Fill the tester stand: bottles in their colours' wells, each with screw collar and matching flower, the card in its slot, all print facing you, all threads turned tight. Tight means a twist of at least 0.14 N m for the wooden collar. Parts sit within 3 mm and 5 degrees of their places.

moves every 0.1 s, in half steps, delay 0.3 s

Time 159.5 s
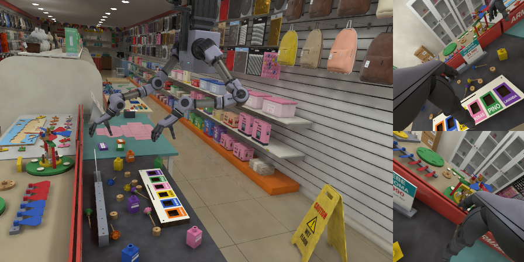C516 R361631641500600500407500463096t515488623i526605624m505606625r484606622l460602603e433554710 L464611588500600500593500538096t515512623i526395624m505394625r484394622l460398603e565551616

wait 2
Lr501511501l500502501
Lr504542494l505524507
Lr505563467l511553495
Lr504552447l512561468
Lr501525456l508541453
Lr500505477l502512464
Lr500501493l499499484
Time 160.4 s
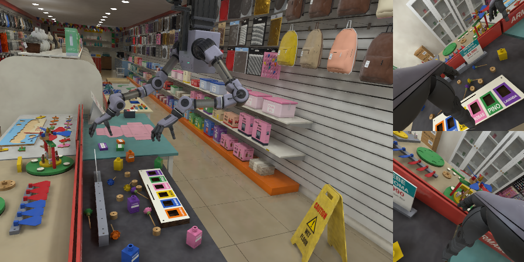C516 R361631641500600500407500463096t515488623i526605624m505606625r484606622l460602603e433554710 L464611588500600500593500538096t515512623i526395624m505394625r487435615l466423610e565551616

Lr500500495l500499494
R500500502 L500508502t500497501i500503501m500504500l500500496
R497500503 L497522505t500493501i499507501m500507500
R494502509502502500500 L495546511t500490501i499510501m500510500
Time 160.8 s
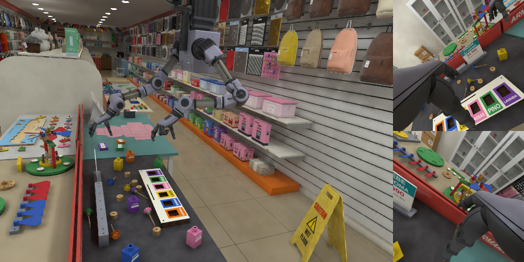C516 R361631641500600500407500463096t515488623i526605624m505606625r484606622l460602603e433554710 L464611588500600500593500538096t515512623i526395624m505394625r489461570l473462563e565551616

R490502514 L491570518t500494501i499510500m500510500
R489504520502502500500 L488584522t500495500i500503500m500505500
R485506525504504501500 L488588524t500499500i500499500m500501500
R481504528504504499500 L491572518t500489501i500503501m500504500r500500498l500500499
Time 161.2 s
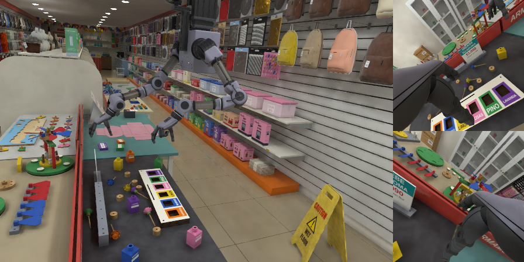C516 R360631642500600500407500463096t515488623i526605624m505606625r484606622l460602603e433554711 L464616589500600500593500538090t515506624i525402626m505400625r489460567l473462560e563556622

R477504533504504499500 L495550513t499500500i500501500m500502500r500500499l500501500
R475506541506506501500 L496526507t500499500i500499500m500501500l500500501
R474506545506506501500 L500510502t500489500i500504500m500506500r500500499l500500499
R471506550506506500500 Lt500501499i500499499m500499500r500500501l500499500
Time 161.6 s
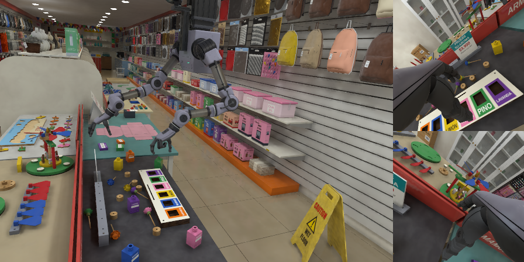C516 R357632647500600503406501465096t515488623i526605624m505606625r484606622l460602603e431554713 L461633594500600500593500537080t515500625i525405626m505406625r489460566l473462559e554566637

R467504556508508500500 Lt500499500i500500499m500501500
R464504561508508502500 L500498500t500506499i500499499m500497500r500500501
R463504565508510502500 Li500501500
R464502571508510500500
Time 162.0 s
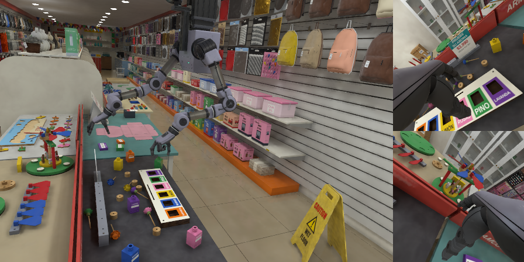C516 R351633657500600507405502469096t515488623i526605624m505606625r484606622l460602603e429555717 L461637595500600500593500537068t515492625i525409626m505411625r489460565l473462559e552567640

R461500575510510500500 Lt500501500
R460500579510510502500
R461498581510512502500
R462496585510512502500
